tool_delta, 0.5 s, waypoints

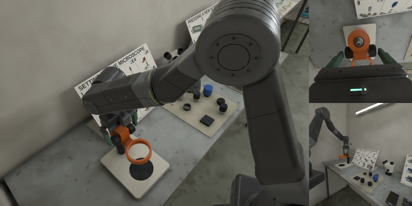R -132 589 433, 0 100 0, 68 0 73, 108. Base. Camera 1564, -2 72 70, 100 3 0

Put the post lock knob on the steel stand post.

R496517447500500500500 B500500500
